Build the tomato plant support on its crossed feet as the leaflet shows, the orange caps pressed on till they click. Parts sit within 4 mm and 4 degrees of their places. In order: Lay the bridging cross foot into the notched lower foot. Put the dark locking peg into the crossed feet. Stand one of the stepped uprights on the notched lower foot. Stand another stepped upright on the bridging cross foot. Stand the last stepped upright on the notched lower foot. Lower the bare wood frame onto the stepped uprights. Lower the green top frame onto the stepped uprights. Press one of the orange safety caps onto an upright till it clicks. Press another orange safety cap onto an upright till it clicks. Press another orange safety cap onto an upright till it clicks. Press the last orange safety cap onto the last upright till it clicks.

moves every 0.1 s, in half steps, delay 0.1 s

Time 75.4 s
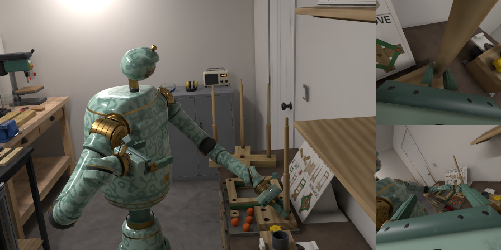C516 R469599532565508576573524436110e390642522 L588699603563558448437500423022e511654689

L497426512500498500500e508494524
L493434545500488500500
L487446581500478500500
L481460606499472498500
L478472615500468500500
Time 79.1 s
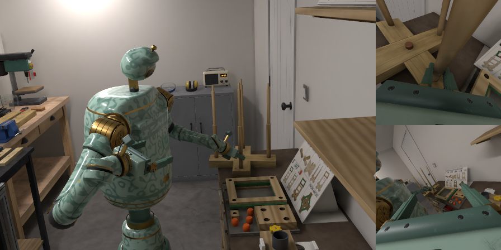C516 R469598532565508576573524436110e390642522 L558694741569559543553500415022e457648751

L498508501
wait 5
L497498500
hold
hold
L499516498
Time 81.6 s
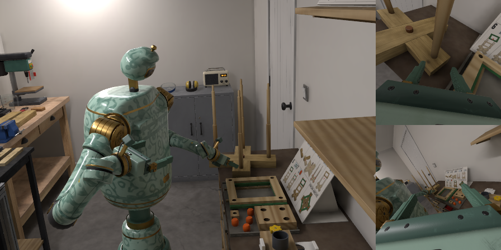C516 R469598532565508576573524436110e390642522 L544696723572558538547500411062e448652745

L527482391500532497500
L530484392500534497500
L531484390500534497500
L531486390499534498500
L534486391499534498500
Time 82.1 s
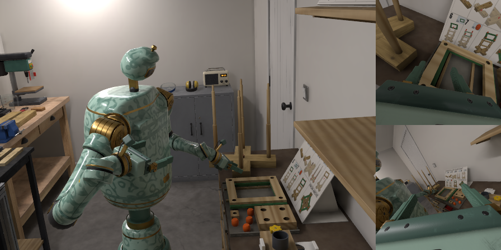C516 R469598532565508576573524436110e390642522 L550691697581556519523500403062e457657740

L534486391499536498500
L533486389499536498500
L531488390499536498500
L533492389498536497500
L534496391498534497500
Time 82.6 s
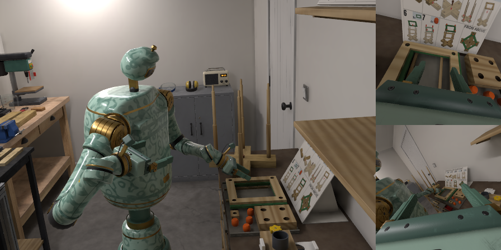C516 R469598532565508576573524436110e390642522 L559688666583555491489500401062e476662730

L534502391499534498500
L534508394499534498500
L533512396499534498500e556498454
L532516405499532498500
L526514427499524498500
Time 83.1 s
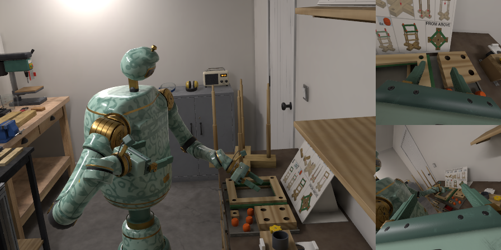C516 R469598532565508576573524436110e390642522 L568689638578553466460500408062e491662718

L516510451499516498500
L509506476497510500500
hold
L501500502
hold
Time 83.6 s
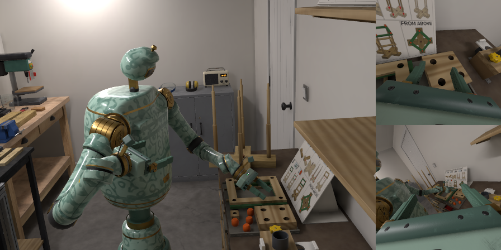C516 R469598532565508576573524436110e390642522 L571691629574552458451500413062e495661715

hold
B499496505
B497490514
B494483525
B492477534
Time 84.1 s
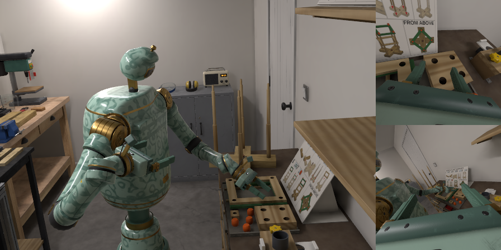C516 R471598532563508578574524438110e391642520 L570691630575552460453499412062e493661714

B491471543
B490466550
B488461556
L499500498 B488459559
B488458561
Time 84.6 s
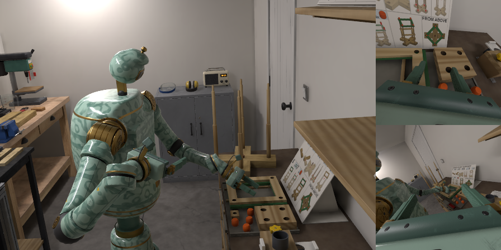C516 R479598525548508587584524452110e402642502 L559691640581552473469499405062e470661710

B488458560
B487459559
B488462555
B490466550
B491471543
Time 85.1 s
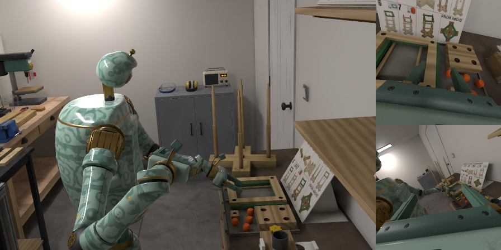C516 R490598519528508596593523471110e420642480 L544691649585552491490499400062e442661698

B492477534
B494483524
B497490514
hold
hold
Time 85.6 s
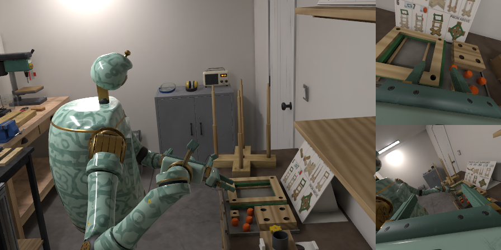C516 R495599517519508598595524480110e431642470 L537691652586552500500500400062e428661689

hold
hold
hold
hold
hold
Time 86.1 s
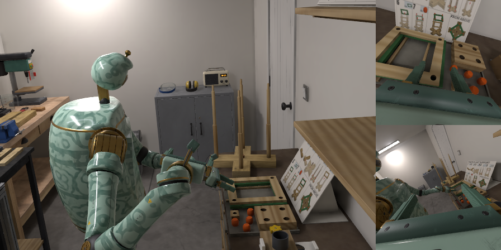C516 R495599518519508598595524480110e431642471 L537691652586552500500499400062e428661689

hold
hold
hold
B499501496
B496503486
B493505474
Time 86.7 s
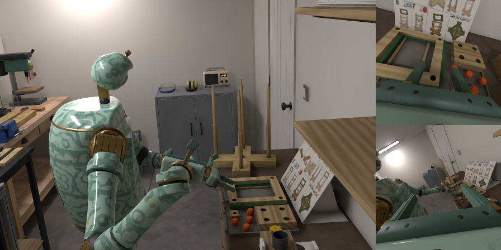C516 R494599517521508598595524478110e429642471 L537692650585552498498499400062e429661689

B491508463
B488511453
B486513443
B484514435
B482515429
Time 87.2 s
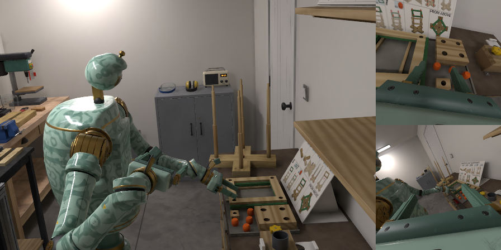C516 R474598509536508593590524464110e407642472 L539691633584552485483499402062e437661689

B481517424
B481518420
B480518419
B480518421
B481517423
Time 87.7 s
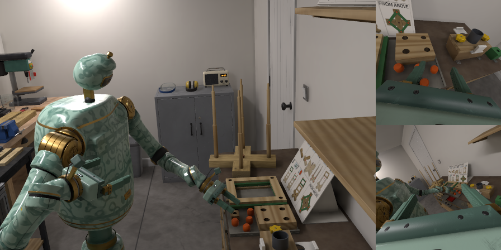C516 R437598501561508579576524439110e363642485 L534691602576552462455499410062e452661685

B482516427
B484515433
B485513441
B487511450
B490509460
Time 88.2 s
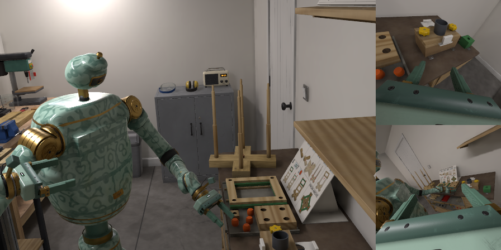C516 R404598503578508562559524423110e327642507 L523691578565552444435499424062e464661677

B493506471
B496503483
hold
hold
hold
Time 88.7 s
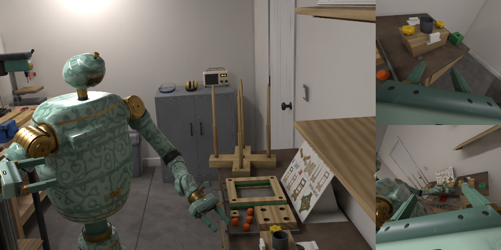C516 R395598505583508556553524418110e316642517 L519691571560552439429499429062e468661674

hold
hold
L508494514501490502500
L518488529501480502500
L527482540501470502500
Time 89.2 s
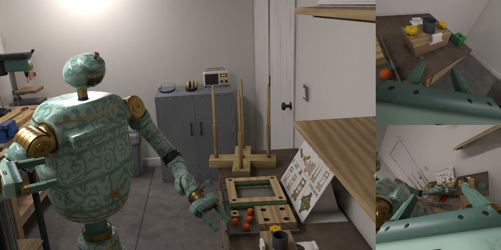C516 R395598505583508556553524419110e316642517 L521690574564553444434499425062e467662674

L533480548502464503500
L532482551502462503500
L531484549502462503500
L528486549501462502500
L525488548501462502500
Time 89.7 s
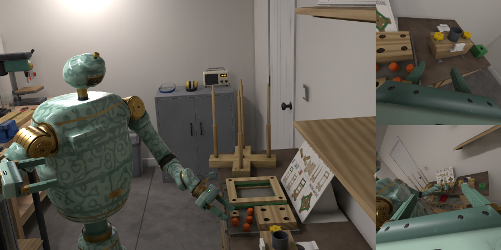C516 R395598505583508556553524419110e316642517 L529686586577555468462499407062e461665671

L523490545501460502500
L522494543501460502500
L521498542502460499500
L518500541502462499500
L516502538500462500500
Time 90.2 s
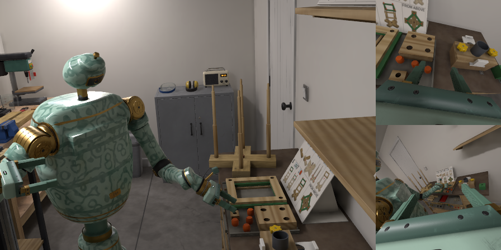C516 R395598505583508556553524419110e316642517 L534685596583556494493500400062e456668664

L513504535499462498500
L512506533500462497500
L510508535502462499500
L509510533502462499500
L509512533500462497500
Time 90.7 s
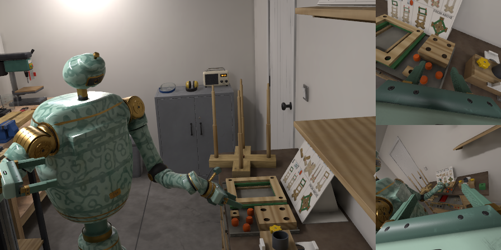C516 R395598505583508556553524419110e316642517 L537686606580555523528500404062e452669653

L509512533500462497500
L508512531502462499500
L506512532502462499500
L506512535502462499500
L504510539502464499500
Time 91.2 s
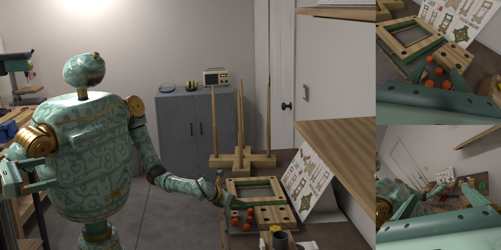C516 R395598505583508556553524419110e316642517 L540690615568553550559500419062e452667641

L504510542502464499500
L501508546502462499500
L500506547502462499500
L497504550500462500500
L495504554500462500500
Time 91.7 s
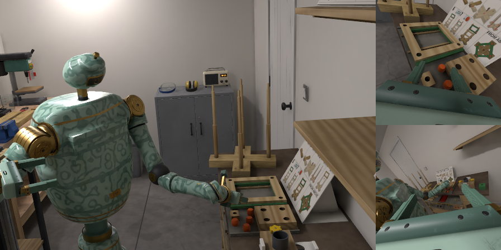C516 R395598505583508556553524419110e316642517 L540692627548552571583500444062e456662633

L494502556500464500500
L493502558500464500500
L491500559500462500500
L491498559503462500500
L489498560503464500500
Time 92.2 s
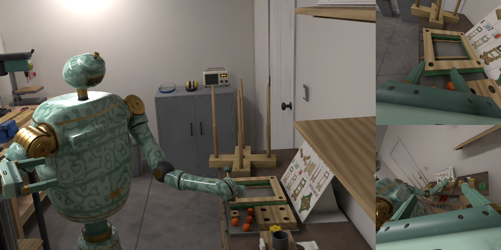C516 R395598505583508556553524419110e316642517 L538693642521552583597500476062e462658630

L490498557500466500500
L491496546500474500500
L492498530500482500500
L496498515500490500500
hold
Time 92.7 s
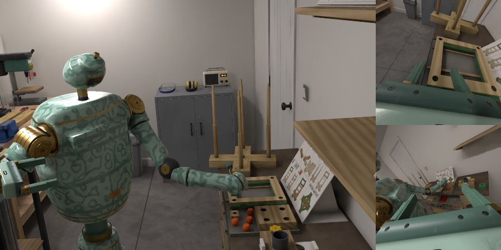C516 R395598505583508556553524419110e316642517 L536693653501552586600500499062e467655630

hold
hold
L499522516
L501546532
L500560540500498500500
L500560534
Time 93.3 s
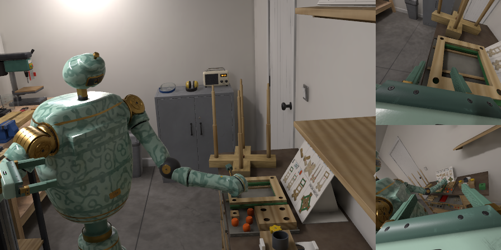C516 R395599505583508556553524419110e316642517 L536697657500551586600500500062e468655633

L499550523
L500536510
L501518504
hold
L500500500
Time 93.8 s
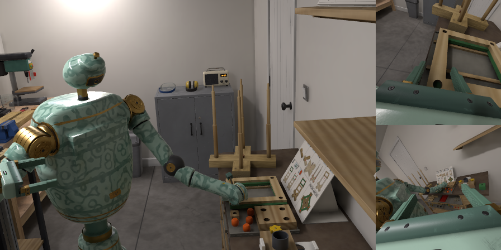C516 R395598505583508556553524419110e316642517 L536709662499551586600500501062e472655637

L500500500500500500460
L500500500500500500460
L500498500500500500460
L500498500500500500490
L500494500500500500490
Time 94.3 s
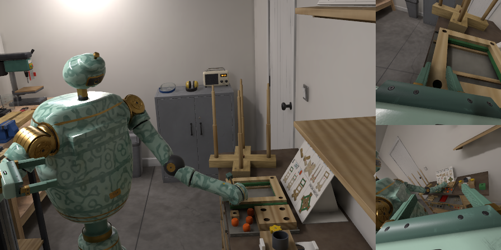C516 R395598505583508556553524419110e316642517 L536709662499551586600500501037e472654637

L498474501500500500490
L500448503
L502420513500506497500
L506404525503514498500
L508396539503520498500
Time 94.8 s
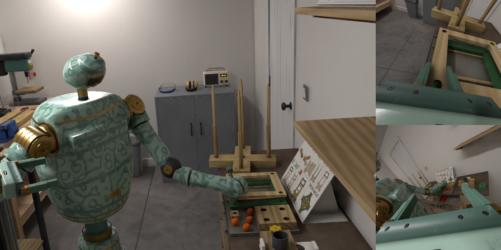C516 R395598505583508556553524419110e316642517 L536699663500553585600501499037e467658637

L511396546503522498500
L515396551503524498500e490520554
L516396553503524498500
L517398554503526498500
L519400553502526496500
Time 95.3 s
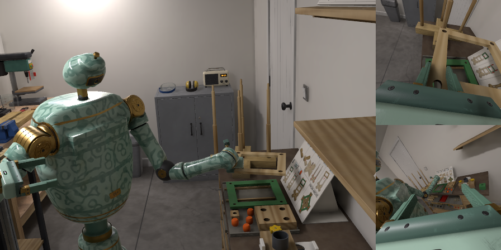C516 R395598505582508556553524419110e316642517 L540672674520553583597501476037e462664648

L519400553502524496500
L519400553502524496500
L522402553502524496500
L523402552502524496500
L525402554502524496500
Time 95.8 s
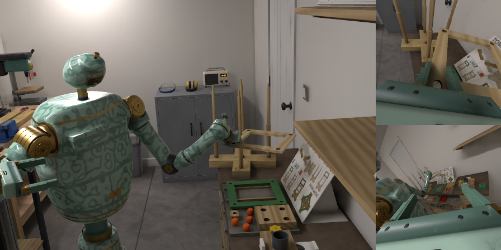C516 R395598505583508556553524419110e316642517 L545646688541552575588501452037e468662661

L525402554500524497500
L525402554500522497500e549458546
L525404554502520496500
L521404556502520496500
L521406559500520497500
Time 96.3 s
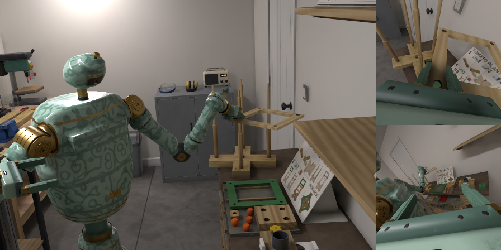C516 R395598505583508556553524419110e316642517 L552621702556552564575501433037e480652673

L516408563501516494500
L507410567502514493500
L494414574504512492500
L481422579504510492500
L464438583504506492500
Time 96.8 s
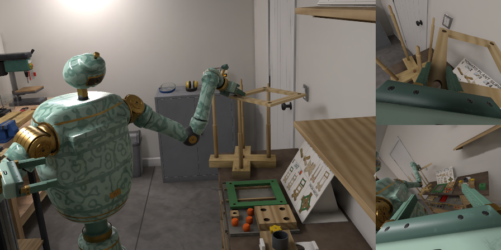C516 R395598505583508556553524419110e316642517 L555597719567550554563501422037e491637683

L451454588502504493500
L440470591501502494500
L435480590
L431488588500498497500
L428494588
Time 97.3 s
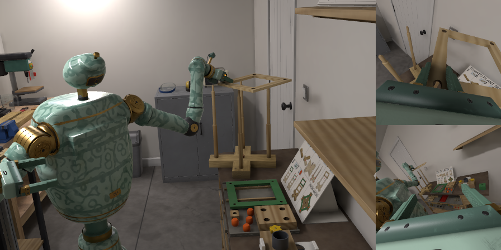C516 R395598505583508556553524419110e316642517 L540586745572547552558500419037e489629697

L428498588500498500500
L427502586498498501500
L427504586
L427506586497498500500
L425508584497498502500
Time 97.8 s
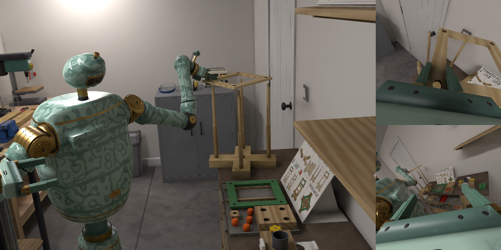C516 R395598505583508556553524419110e316642517 L523586766571548551558501419037e487625704

L425510584497498502500
L426510582496496501500
L431510575496496501500
L447508559498498501500
L467506539
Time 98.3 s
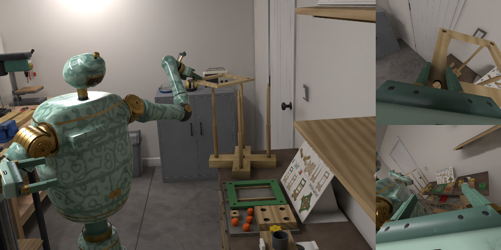C516 R395598505583508556553524419110e316642517 L504589788570551551559500419037e482616715

L483502520
Le493500508
L498498501
L500498500499500498500
hold
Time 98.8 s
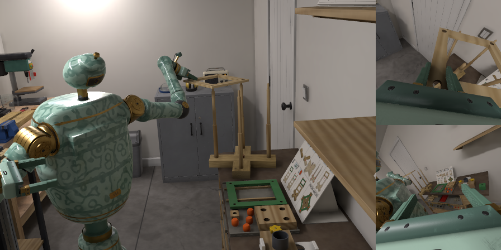C516 R395598505583508556553524419110e316642517 L499590793569551551559501419037e479615718

L499498498
hold
hold
L529498496499500496500
L563496491
L591496485499500496500
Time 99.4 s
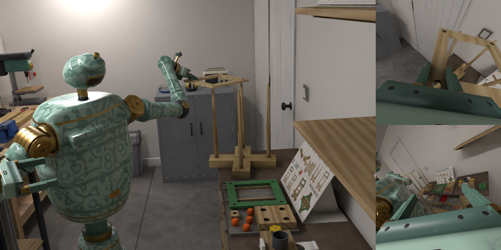C516 R395598505583508556553523419110e316642517 L501590793569551551559500419037e479615718

L604496483
L609496482501502494500
L600498484
L571512488
L537524493
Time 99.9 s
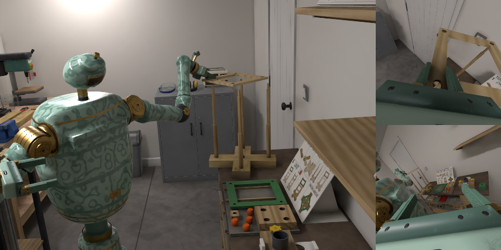C516 R395598505583508556553524419110e316642517 L527590789570550551560499420037e479619716

L512528496
L500524500e489524498
L497528500e480528503
L497534500e477534502
L497542500e474538502
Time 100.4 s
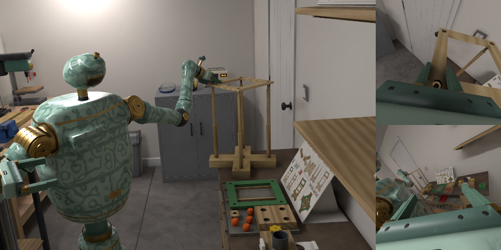C516 R395598505583508556553523419110e316642517 L532598788570550551559499419037e476627715

L500548500e468540501
L500562500e452550503
L497582500e435560506
L497600500e420562506
L498606501e413556507
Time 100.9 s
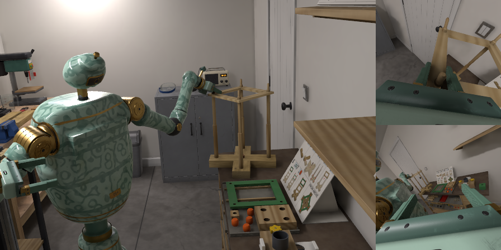C516 R395599505583508556553524419110e316642517 L532613788571550551559499419037e466637716

L497610500e409544507
L497610500e411532511
L499602498e418516513
L499592498e429504515
L499566498e447494516
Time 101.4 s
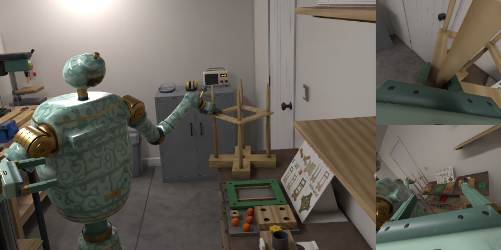C516 R395598505583508556553524419110e316642517 L532644789570549551559498420037e440647719

L499542498e465492513
L499518498e483494507
hold
hold
hold
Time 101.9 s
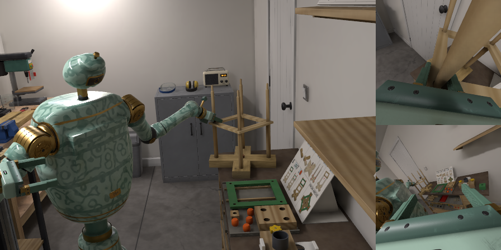C516 R395598505583508556553524419110e316642517 L531653789570550551559499419037e435646721

hold
hold
L502496499
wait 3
L499498498502500499525
hold
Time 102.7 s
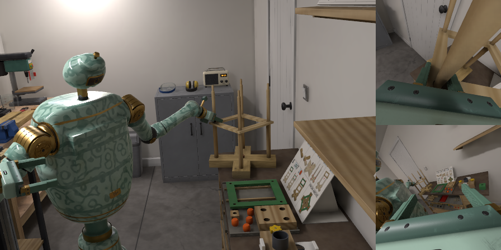C516 R395598505583508556553524419110e316642517 L532652788570550551559499419037e435646721

L499500498499500498500
L500500500
L492492496e485494506
L477474485e463488514
L459468471e448496506
